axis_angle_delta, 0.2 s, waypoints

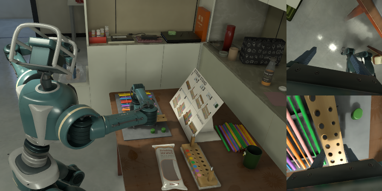R 514 -43 810, 0 0 -100, -52 -86 0, 57. L 353 441 972, 0 0 -100, 0 -100 0, 110. Base. Camera -355 -1002 1766, 59 62 -52, 74 -67 4

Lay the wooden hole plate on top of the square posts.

right position: 0.0 -0.4 4.5; rotation: -0.06 -0.03 -1.00 0.7; gripper: 4.7
left position: 0.0 0.0 0.0
base: 0.0 0.0 0.0
